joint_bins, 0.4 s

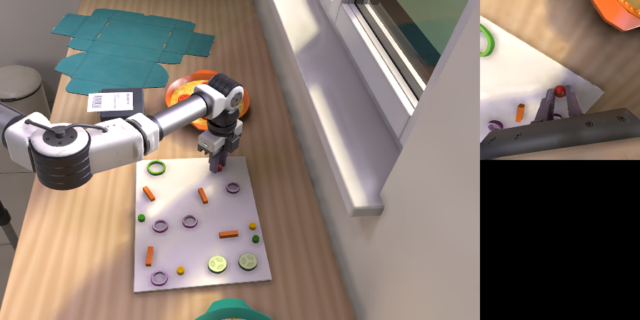R joints 36 90 -95 85 -89 86 -94, 812 66 27, 0 -1 -100, 59 81 -1, 22. Torso joints 597. Base. Camera 802 -685 815, 6 70 -71, 100 1 10

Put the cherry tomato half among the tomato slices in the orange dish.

120 137 137 128 137 138 136 51 128 128 128 128
